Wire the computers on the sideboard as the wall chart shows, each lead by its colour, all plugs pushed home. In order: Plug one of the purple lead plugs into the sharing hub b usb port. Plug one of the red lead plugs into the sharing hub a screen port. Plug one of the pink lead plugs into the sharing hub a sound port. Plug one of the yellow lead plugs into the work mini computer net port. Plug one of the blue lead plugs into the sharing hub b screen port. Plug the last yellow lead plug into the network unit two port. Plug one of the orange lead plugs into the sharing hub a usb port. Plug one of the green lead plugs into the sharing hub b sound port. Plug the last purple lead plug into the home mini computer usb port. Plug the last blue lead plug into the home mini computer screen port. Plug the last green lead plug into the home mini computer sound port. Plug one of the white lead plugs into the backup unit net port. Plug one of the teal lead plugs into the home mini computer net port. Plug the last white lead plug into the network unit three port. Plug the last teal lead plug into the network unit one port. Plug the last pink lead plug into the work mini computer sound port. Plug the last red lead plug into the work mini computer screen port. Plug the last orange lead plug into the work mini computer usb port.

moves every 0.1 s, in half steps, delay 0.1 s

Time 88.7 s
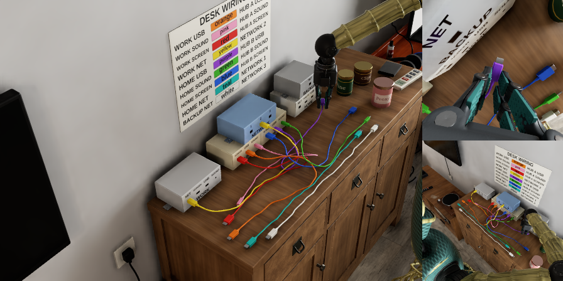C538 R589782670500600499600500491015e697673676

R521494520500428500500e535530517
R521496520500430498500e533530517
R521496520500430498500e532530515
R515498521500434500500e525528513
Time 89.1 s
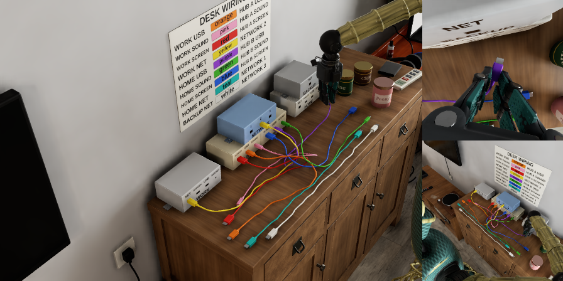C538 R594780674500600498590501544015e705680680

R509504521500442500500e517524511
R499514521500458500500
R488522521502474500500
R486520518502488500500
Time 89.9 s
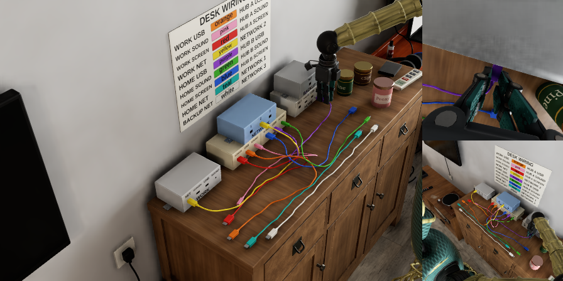C538 R593785682501600499565500576015e705687683

hold
R493498497500498500500
R487498499
R486500501
R489500505
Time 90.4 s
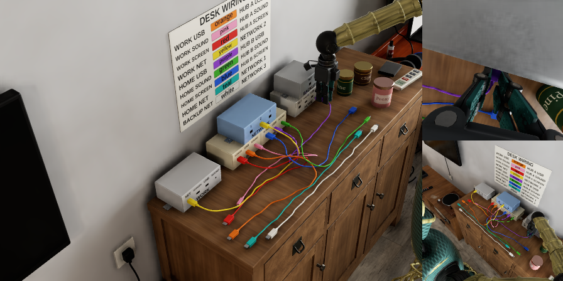C538 R591785681500600499564500577015e704686683

R490500509500500502500
R488498511
R483498514e489508505
R478500519
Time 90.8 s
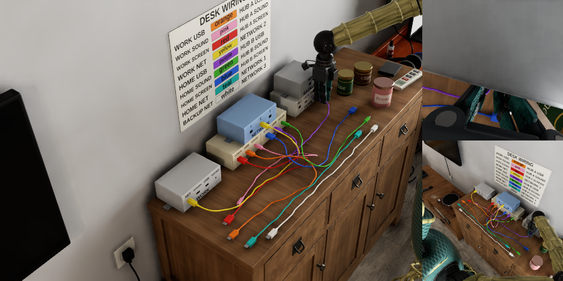C538 R590785682501600498564501577015e702686683

R478500519
hold
hold
hold
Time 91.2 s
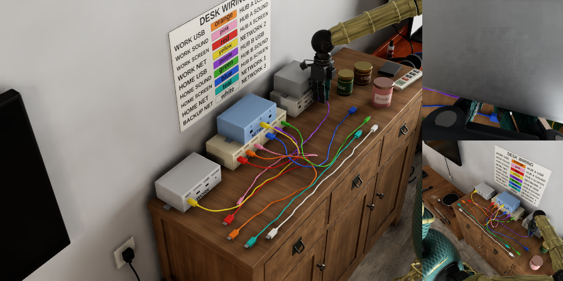C538 R589785683502600497564501577015e701687684

R488500511
R490500509
R492500508
hold
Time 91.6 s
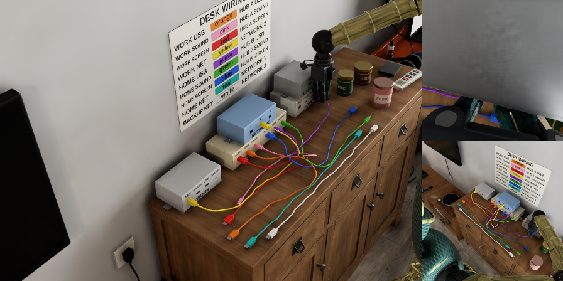C538 R589785683501600498564501577015e701687684

hold
R490498509500502502500
R490498509498502498500
R490498509497500495500
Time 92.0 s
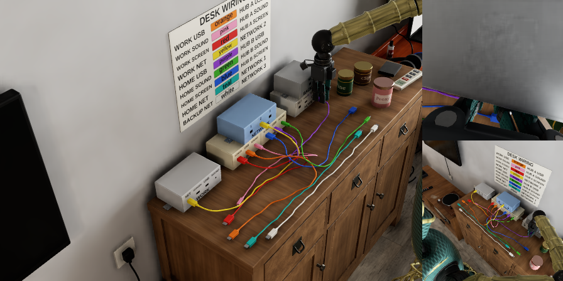C538 R589785683502600496564501577015e701687684

R489498507496500493500
R491500506497502495500
hold
R493502506503500503500
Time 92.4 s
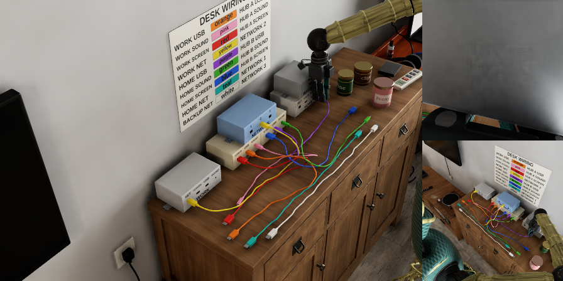C538 R589784683508599493564501576015e697687684

R493504506505500505500
R493502506506500507500
R492502508506500507500
hold
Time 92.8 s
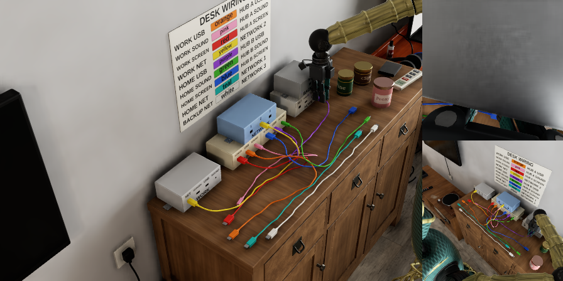C538 R589785683505600495564501577015e699687684

hold
R491500506503502503500
hold
hold
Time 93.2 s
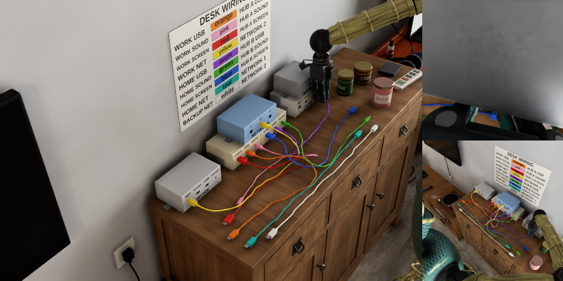C538 R589785683504600496564501577015e699687684

R490500509505500505500
R490502509506500509500
R490500509506500509500
hold
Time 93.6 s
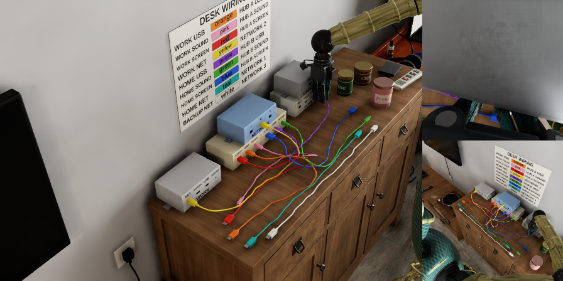C538 R589785683501600497564501577015e700687684

R490498509503502503500
hold
hold
R490500509508502506500
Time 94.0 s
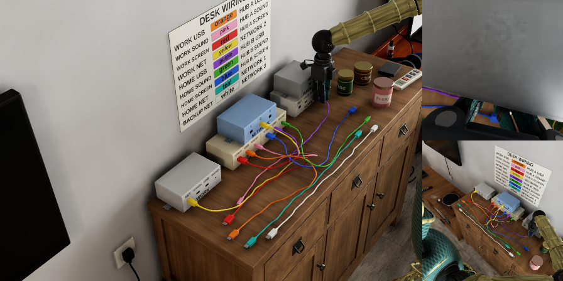C538 R589785683501600497564501577015e701687684

R491500506510502510500
R492500508511500512500
R490498509509500512500
hold
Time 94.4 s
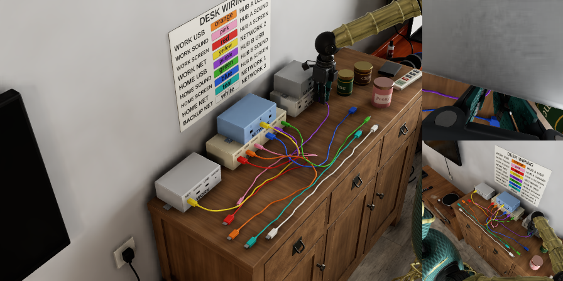C538 R589786683497600502564500577015e703686683

hold
R490494509503502503500
R490494509500502502500
R490494509500500500500
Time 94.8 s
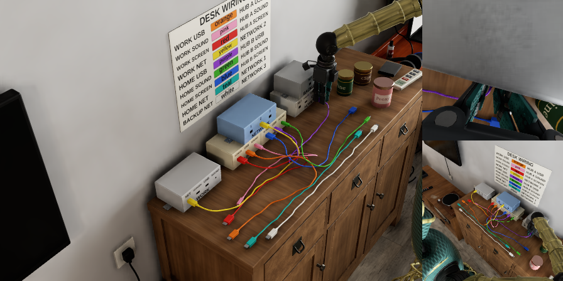C538 R589786683496600502564501577015e704686683

R490494509500500500500
hold
R491496506
hold
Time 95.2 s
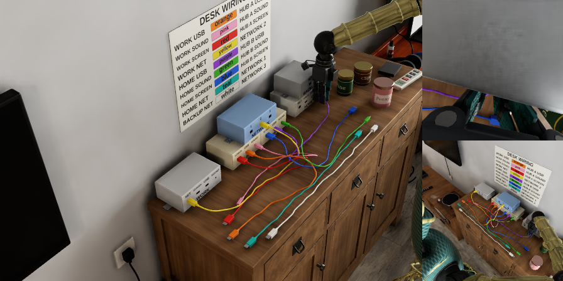C538 R589786683499600500564501577015e702686683

hold
R498500498500500500500
R500498498
R508496492500500500500
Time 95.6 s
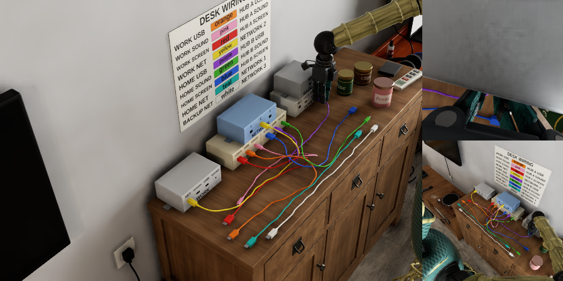C538 R589786683499600500564501577015e702686683

R515494486498502498500
R514496489
hold
R500500498500498498500
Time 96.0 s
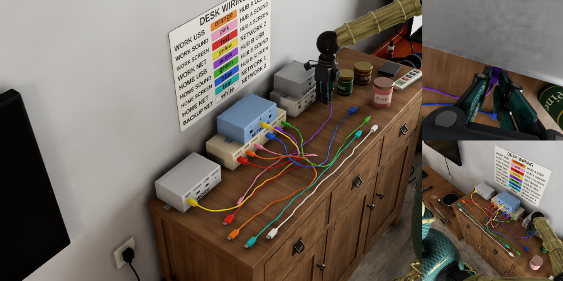C538 R591785681499600499565501576015e704685683

hold
hold
R493500506500502500500
R489500513
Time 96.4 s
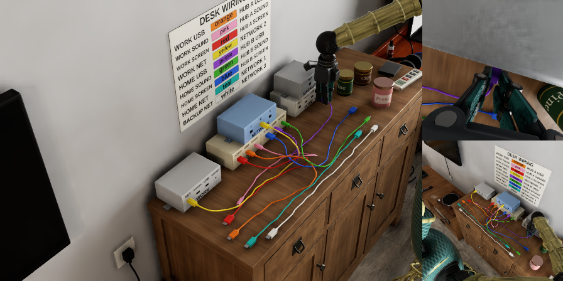C538 R591785681500600499564501577015e704685683

R490500510500502500500
R495500503
hold
hold
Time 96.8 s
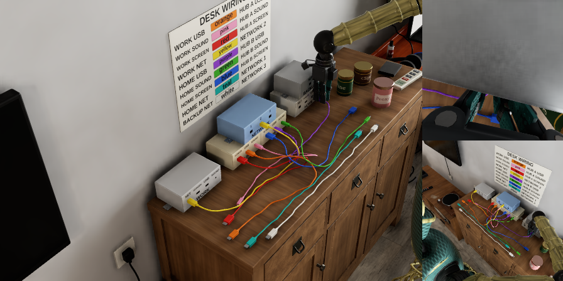C538 R589785683500600499565501576015e702685683

R498500500
hold
R496498501
R496498501
R497498503
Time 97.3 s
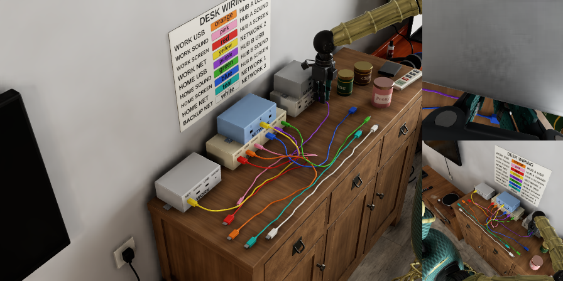C538 R589785683500600498565501576015e702685683

hold
R496498501
hold
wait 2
R497498503
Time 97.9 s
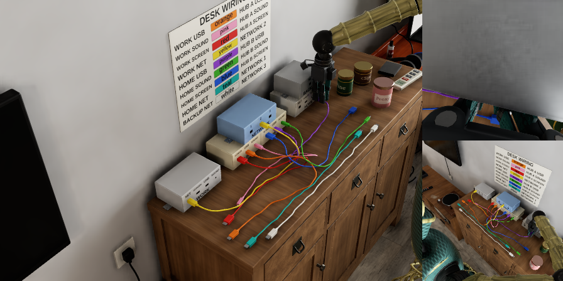C538 R589785683500600498565501576015e701685683

R496498501
hold
R496496501
R497496503
R495496503502500502500
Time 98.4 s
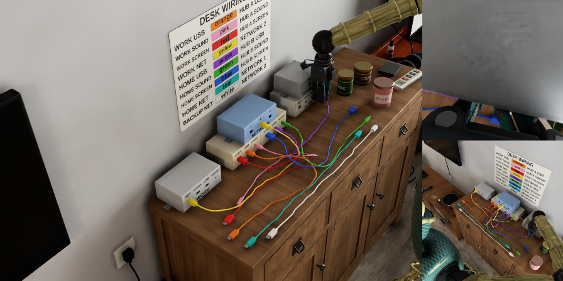C538 R589785684500600498565501576015e701685683

R495498503
R497498503
R497498503
R497498503500500500500
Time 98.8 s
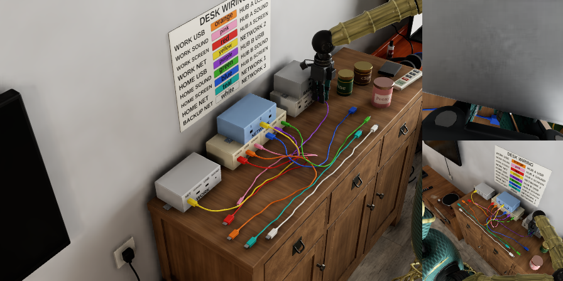C538 R588785684500600499565501576015e700685683

R495498503
R495498503500500500500
R493498506500500500500
R493500506500500498500
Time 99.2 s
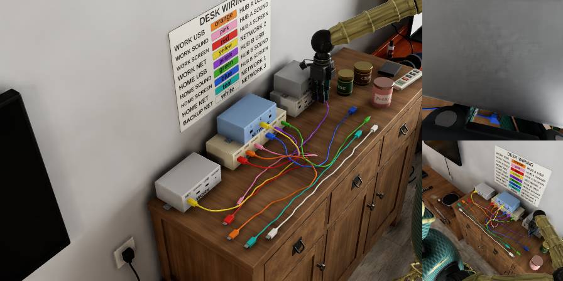C538 R588785684502600498565501576015e700685683

R493500506
R493500506500500500500
R493500506498500500500
R491500506
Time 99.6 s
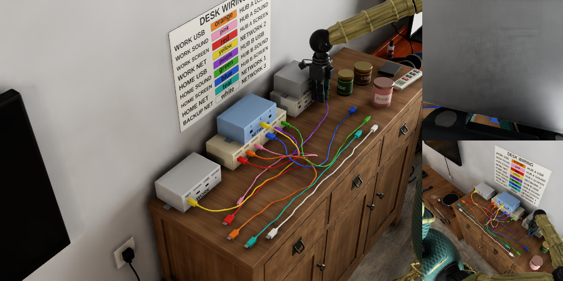C538 R588785684503600496565501576015e698685683

R491502506500500500500
R492502508
R493500506499500496500
R493500506499500496500
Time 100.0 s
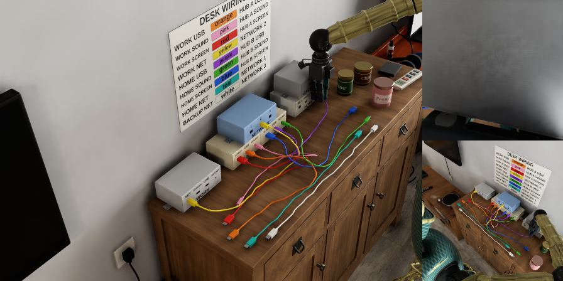C538 R588785685502600496565501576015e698685683

R491500506498500498500
R491500506498500502500
R492500508501498504500
R492498508503498505500
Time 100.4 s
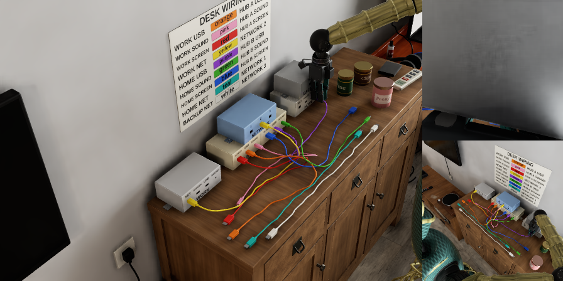C538 R587785685501600497565502576015e699685683

R490498509506500507500
R498500500500500500500
R498500500
hold
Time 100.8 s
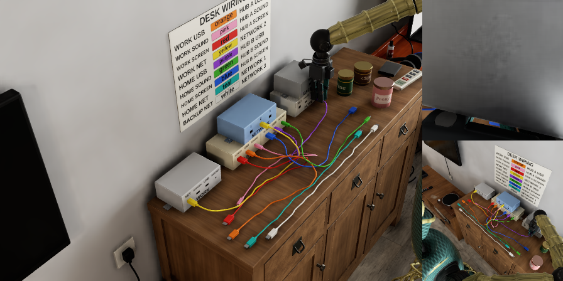C538 R587785685501600497565502576015e699685683

hold
R498500500500500500500
hold
R500500498
R500500498500500500510
hold
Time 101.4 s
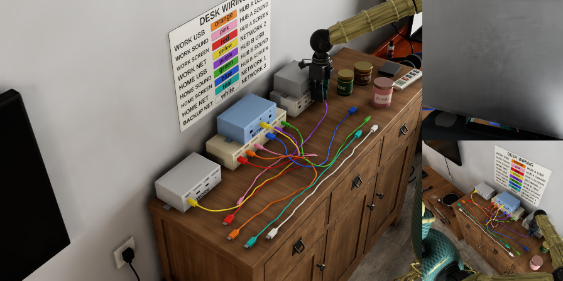C538 R587785685501600497565502576015e699685683

hold
hold
R502496500
R503488497
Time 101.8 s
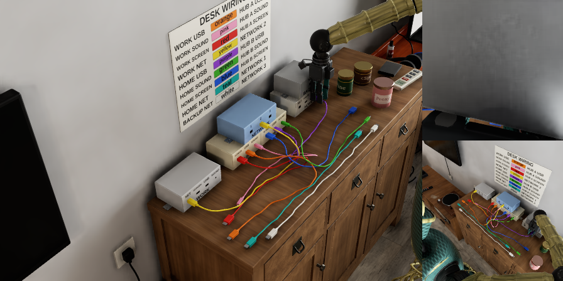C538 R587785685501600497565502576025e699685683

R508476492
R517464484500504500500e527488494
R528460477502516502500e539486491
R539468475502530502500
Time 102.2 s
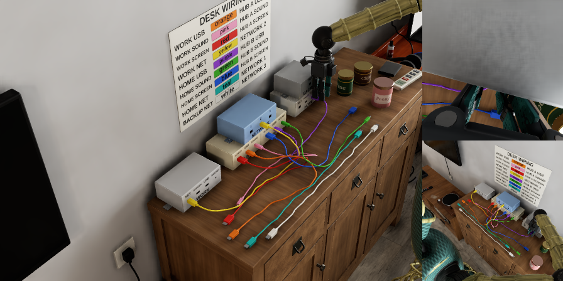C538 R590781683501600497566502575025e702683682

R544480476502546500500
R541492480500560498500e534480486
R535498482500566498500e528484487
R535502484500570498500e528484487
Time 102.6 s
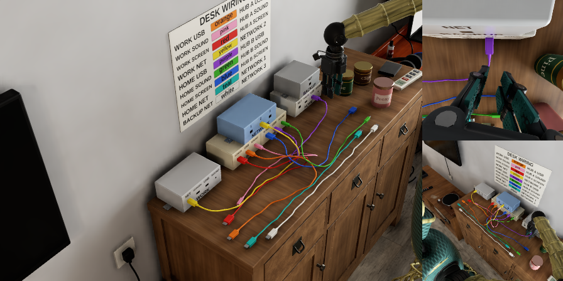C538 R598776678500600498586501550025e712679679

R536502486500570498525e526480486
R536500486500570498500e525480484
R535502484500570498500e525480482
R536502486500570498500e525478482
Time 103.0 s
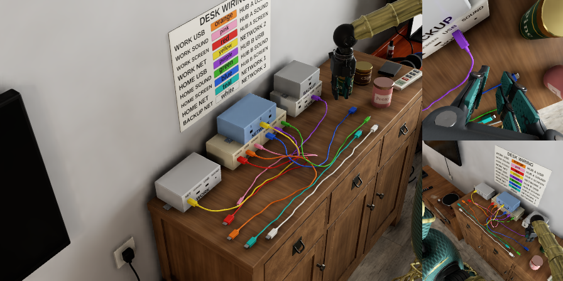C538 R606777675500600498600500500025e718675676

R536500486500568498500e525478482
R532500487500562498500e523480483
R526500488500550498500e517484484
R519500492500536498500
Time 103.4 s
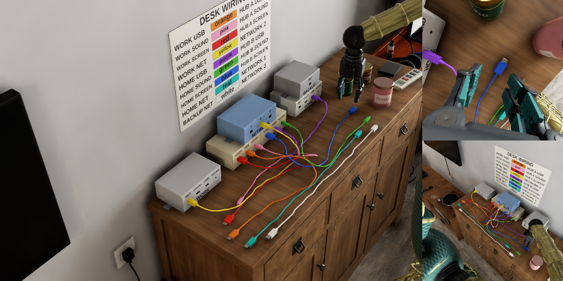C538 R614777672500600498587499451050e723670672

R511500495500522498500
R503500497
hold
hold
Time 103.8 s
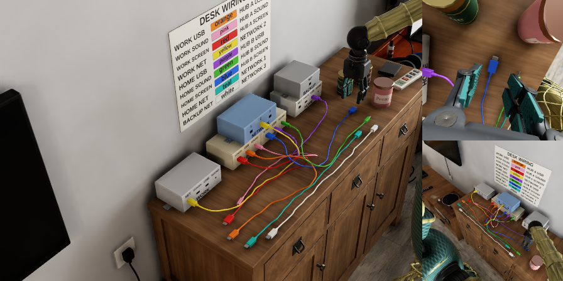C538 R617777671501600497576498436050e725668670

hold
R498512498500500500482
R497528497
R494546493502498502500e480510513
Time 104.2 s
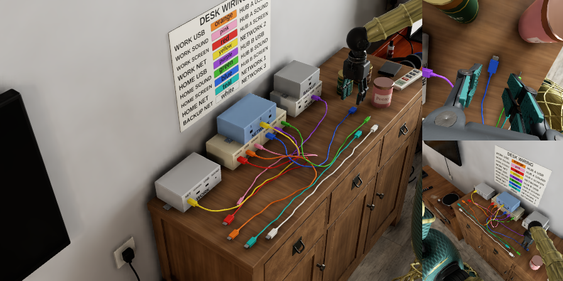C538 R616779671501600497577498436044e724668670

R494556491e475514516
R497550495502498502500e476510512
R497536497e483508508
R499524496e491508506
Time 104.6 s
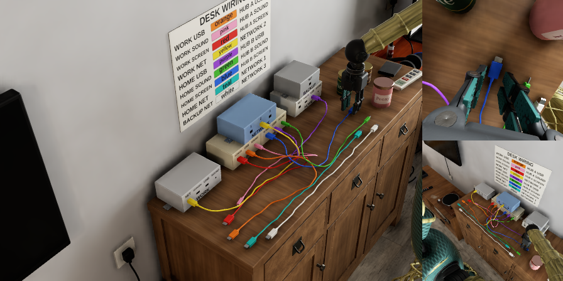C538 R615790670500600499577499437032e719670673

R502516498e495506505
Re498502502
hold
hold
R498500498500500500468
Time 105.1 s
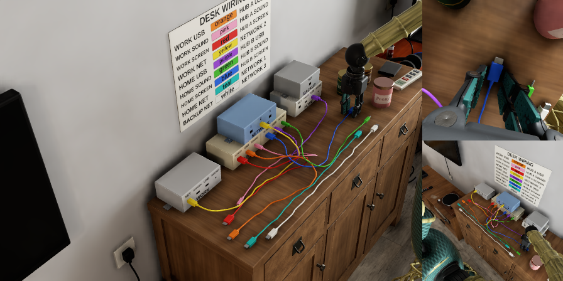C538 R616793669500600499577499437032e717671674

R498500500
hold
hold
hold
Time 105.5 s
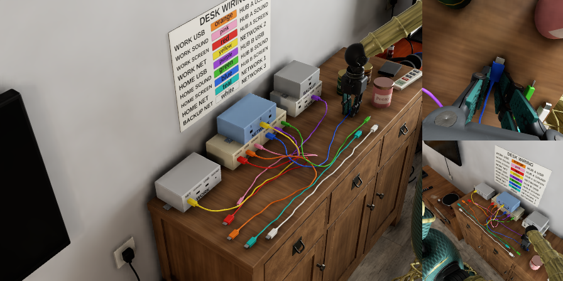C538 R615793669500600499577499437019e717671674

hold
R500488498
R500476498
R498456500500496500500e518492490
R494442501500490498500e523492491
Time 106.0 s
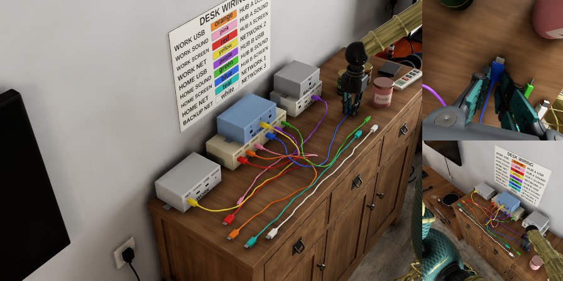C538 R615790669500600499577499437019e718670673

R487444499500476498500e511496495
R477456497500462500500e498500500
R467476497500446500500e484508510
R463490498498434500500e473518516
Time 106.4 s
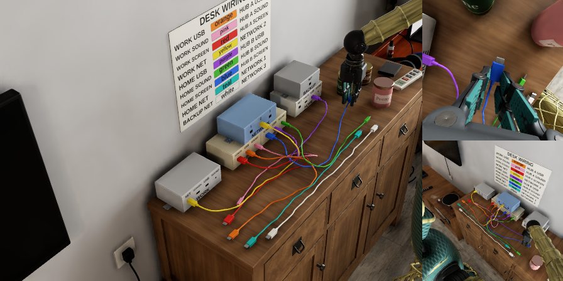C538 R613779669500600499587499451019e721669672

R461498499498430500500e469520517
R461502499500430500500e469520517
R458500497500428502500e467520518
R458500497498428502500e469522517
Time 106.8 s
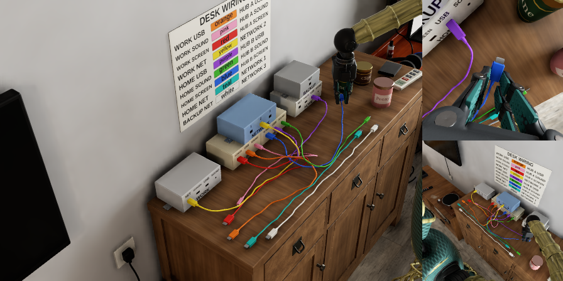C538 R604778669501600498600499501019e714673675

R461500499498428502500e471520515
R461502499498428502500e468520513
R461506501498436500500e466520514
R462514503500446500500e464520512
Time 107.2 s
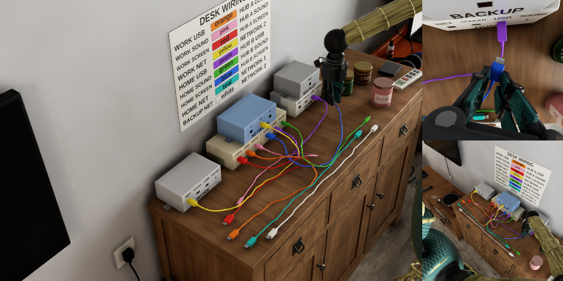C538 R595778669501600498585501553019e707677679

R465522510500462502500
R470528513498478502500
R478524513498490500500
R486518509500496500500
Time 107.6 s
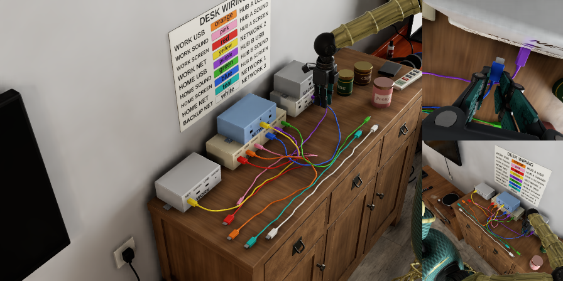C538 R588782671501600497565502576019e699682681

R493508506
R498502500
hold
hold
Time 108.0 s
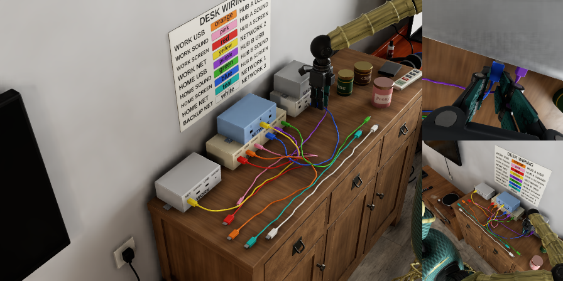C538 R586785673501600497564502577019e697683682

R492500500502502502500
R486500501504502501500
R486500503504502501500
R489500507
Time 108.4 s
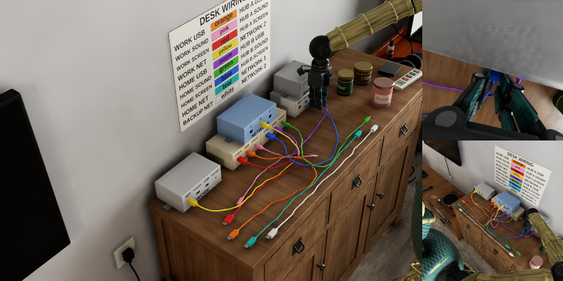C538 R584785673500600499565501576019e695682681

R490500509
R486500511e489508505
R482498512
R483500514
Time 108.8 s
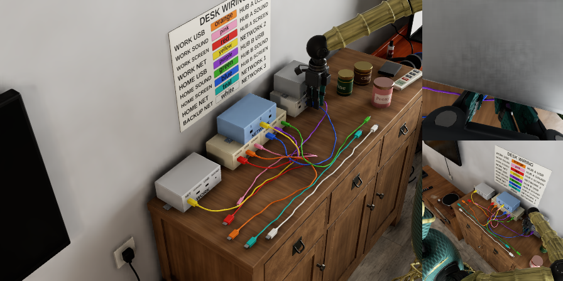C538 R582785675501600499565501576019e693682681

R484500512
hold
hold
R497500503
R502500498500500502510
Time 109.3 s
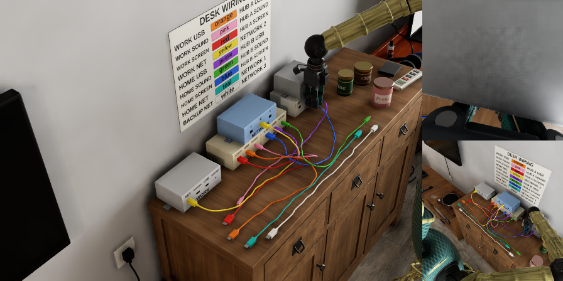C538 R581785675501600498565500576019e691682681

R502500498500500502500
hold
hold
R500496498
